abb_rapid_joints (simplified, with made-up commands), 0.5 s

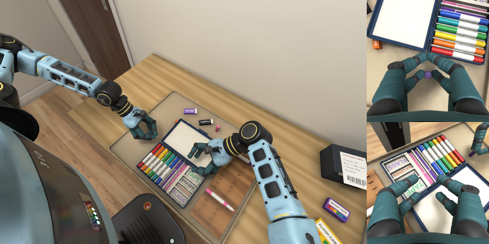R joints 64 28 -81 79 113 -86 -22, 388 -33 860, -57 43 -71, 45 88 17, 30, tips 19 -24 131, 19 23 131, -19 23 131, -19 -23 131. L joints 60 84 -97 133 -105 33 -112, 342 180 832, 21 -53 -82, -93 -37 0, 0, tips 19 5 132, 19 -8 132, -19 -13 131, -19 14 131. Torso joints 693. Base. Camera 225 -176 1431, 35 43 -83, 75 -67 -3
T_ROB_R: MoveAbsJ [63.7,28.3,-81.4,78.8,113.2,-85.7,-22.0], v10, fine, tool0;
T_ROB_R: g_MoveTo 30.5;
T_ROB_R: Set_thumb [18.6,-23.6,131.3];
T_ROB_R: Set_index [18.6,23.0,131.3];
T_ROB_R: Set_middle [-18.6,22.9,131.0];
T_ROB_R: Set_ring [-18.6,-22.9,131.0];
T_ROB_L: MoveAbsJ [60.0,84.1,-96.9,132.8,-105.5,32.8,-112.4], v10, fine, tool0;
T_ROB_L: g_MoveTo 0.0;
T_ROB_L: Set_thumb [18.6,5.4,131.6];
T_ROB_L: Set_index [18.6,-8.1,131.5];
T_ROB_L: Set_middle [-18.6,-12.9,131.4];
T_ROB_L: Set_ring [-18.6,14.5,131.4];
Set_torso [692.6];
Set_base [0.0,0.0,0.0];

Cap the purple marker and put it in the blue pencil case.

T_ROB_R: MoveAbsJ [62.1,34.1,-75.1,63.8,119.9,-76.8,-8.2], v300, fine, tool0;
T_ROB_R: g_MoveTo 30.1;
T_ROB_R: Set_thumb [18.6,-24.3,131.2];
T_ROB_R: Set_index [18.6,23.2,131.3];
T_ROB_R: Set_middle [-18.6,22.9,130.9];
T_ROB_R: Set_ring [-18.6,-23.3,130.9];
T_ROB_L: MoveAbsJ [66.2,89.6,-89.7,139.1,-94.6,42.1,-113.8], v150, fine, tool0;
T_ROB_L: g_MoveTo 0.5;
T_ROB_L: Set_thumb [18.6,1.6,129.7];
T_ROB_L: Set_index [18.6,-3.2,129.3];
T_ROB_L: Set_middle [-18.6,-7.0,129.5];
T_ROB_L: Set_ring [-18.6,8.1,129.5];
Set_base [-0.2,0.1,0.0];
